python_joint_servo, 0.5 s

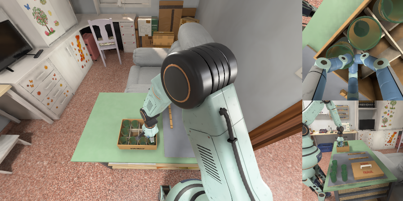R joints -34 36 121 -1 24 17, 319 234 872, -8 -1 -100, 95 31 -8, 1, tips 0 -10 146, 8 5 145, -6 5 145. Torso joints 320. Base. Camera 44 214 1567, 64 4 -77, 6 -100 0
arm.servo_j([-0.599, 0.627, 2.112, -0.016, 0.417, 0.303])
arm.gripper.move(0.001)
arm.move_thumb(0.000, -0.010, 0.146)
arm.move_index(0.008, 0.005, 0.145)
arm.move_middle(-0.006, 0.005, 0.145)
torso.move(0.320)
base.move(0.000, 0.000, 0.000)

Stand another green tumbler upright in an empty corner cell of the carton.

arm.servo_j([-0.599, 0.611, 2.117, -0.015, 0.427, 0.303])
arm.gripper.move(0.011)
arm.move_thumb(0.000, -0.016, 0.146)
arm.move_index(0.012, 0.007, 0.146)
arm.move_middle(-0.012, 0.008, 0.146)
